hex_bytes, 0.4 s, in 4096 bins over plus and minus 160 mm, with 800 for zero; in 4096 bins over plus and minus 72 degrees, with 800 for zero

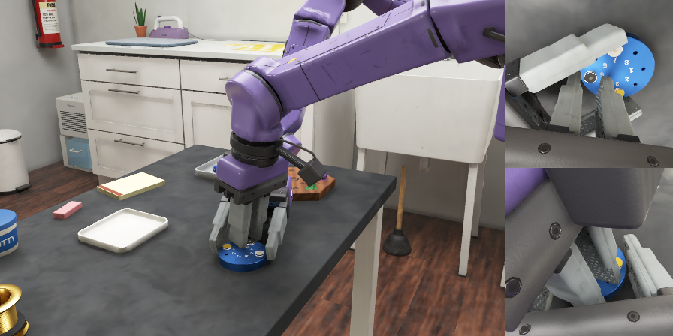R -17 326 605, -24 39 -89, -97 0 26, 69. L -14 322 632, -12 99 12, -71 0 -71, 19. Camera 348, 0 33 94, 100 1 0

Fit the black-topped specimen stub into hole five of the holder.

8008008008008008005377E9818701800800800CD0
